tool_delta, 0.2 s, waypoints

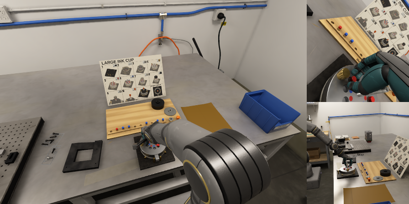R -35 594 409, 0 100 0, -30 0 95, 16, tips 13 25 105, 20 53 105, 5 54 106. Base. Camera 661, 0 65 76, 100 0 0

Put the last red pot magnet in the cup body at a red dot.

R504504485500500498504t500498500i500502500m500502499 B500500500
